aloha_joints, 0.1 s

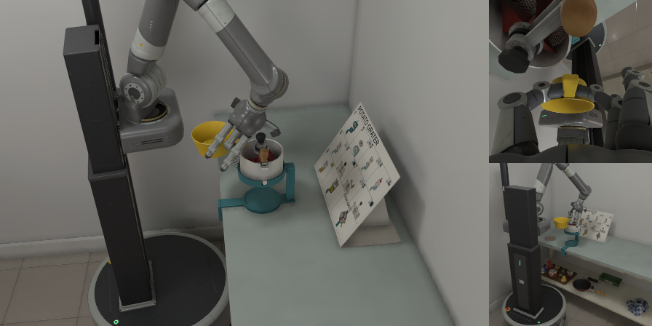R joints 31 16 -11 121 -20 85 65, 306 -198 268, -33 32 -89, -69 -72 -1, 15, tips 0 -22 157, 30 99 175, 0 16 159, -30 95 176. Torso joints 783. Base. Camera 63 -1554 1212, 16 79 -60, 97 -22 -3
[0.534, 0.277, -0.192, 2.106, -0.349, 1.476, 1.129, 0.10, 0.000, -0.022, 0.157, 0.030, 0.099, 0.175, 0.000, 0.016, 0.159, -0.030, 0.095, 0.176, 0.783, 0.000, 0.000, 0.000]

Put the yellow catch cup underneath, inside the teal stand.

[0.607, 0.314, -0.256, 2.171, -0.269, 1.348, 1.164, 0.00, 0.000, -0.003, 0.147, 0.030, 0.099, 0.175, 0.000, -0.014, 0.139, -0.030, 0.095, 0.176, 0.783, 0.000, 0.000, 0.000]
